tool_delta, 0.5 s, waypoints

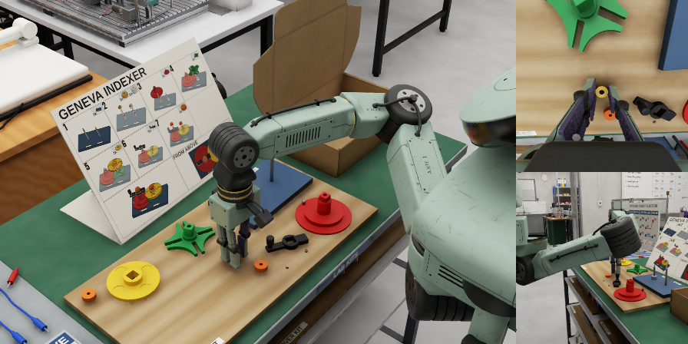R -41 887 950, 0 100 0, 69 0 73, 20. Base. Camera 926, 0 59 81, 100 0 0

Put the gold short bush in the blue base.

R517534433500500500492
